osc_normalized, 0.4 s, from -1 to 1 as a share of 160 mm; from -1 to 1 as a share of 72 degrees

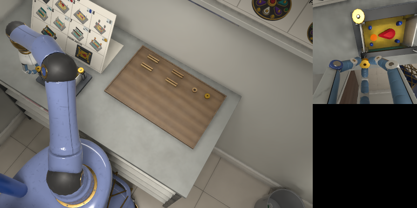R 359 432 958, 0 1 -100, -61 -79 -1, 20, tips 0 -18 145, 16 9 145, -16 9 145. Base. Camera 39 -266 2079, 38 15 -91, 53 -85 7

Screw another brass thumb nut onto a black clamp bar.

[0.034, -0.004, -0.066, -0.008, 0.001, 0.070, 0.93, 0.000, 0.000, 0.000, 0.000, 0.000, 0.000, 0.000, 0.000, 0.000, 0.000, 0.000, 0.000]
